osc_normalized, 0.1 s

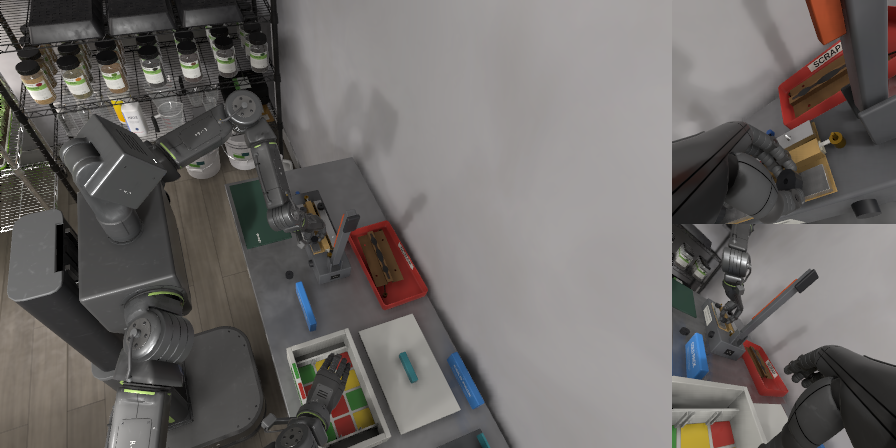R 365 -341 1041, 31 33 -89, 61 65 45, 81, tips 13 -11 103, 18 89 104, 3 89 105, -11 90 102, -24 88 86. L 487 88 934, 0 0 -100, -95 -30 0, 16, tips 14 -26 104, 20 -53 105, 5 -55 105, -8 -33 50, -18 -33 44. Base. Camera 232 -575 1978, 26 54 -80, 93 -35 7

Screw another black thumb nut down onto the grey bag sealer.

[0.000, 0.000, 0.000, 0.000, 0.000, 0.000, -1.00, 0.000, 0.000, 0.000, 0.000, 0.000, 0.000, 0.000, 0.000, 0.000, 0.000, 0.000, 0.000, 0.000, 0.000, 0.000, 0.000, 0.005, -0.003, 0.003, 0.002, -0.347, 0.97, -0.005, 0.010, 0.007, 0.000, 0.000, 0.000, 0.001, -0.007, 0.005, 0.000, -0.006, -0.006, 0.000, 0.000, 0.000, 0.000, 0.000, 0.000]
